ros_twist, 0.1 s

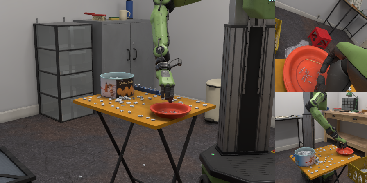R 304 -514 43, 7 0 -100, 100 -2 7, 1, tips 18 35 106, 19 59 108, 6 44 75, -10 40 66. Base. Camera 1710 -790 444, -97 10 -24, 10 99 1

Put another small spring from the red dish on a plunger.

twist: {linear: {x: 0.000, y: 0.000, z: 0.000}, angular: {x: 0.00, y: 0.00, z: 0.00}}
gripper: {position: 0.001}
thumb: {thumb_x: 0.000, thumb_y: 0.000, thumb_z: 0.000}
index: {index_x: 0.000, index_y: 0.000, index_z: 0.000}
middle: {middle_x: 0.000, middle_y: 0.000, middle_z: 0.000}
ring: {ring_x: 0.000, ring_y: 0.000, ring_z: 0.000}
cmd_vel: {linear: {x: 0.000, y: 0.000}, angular: {z: 0.00}}
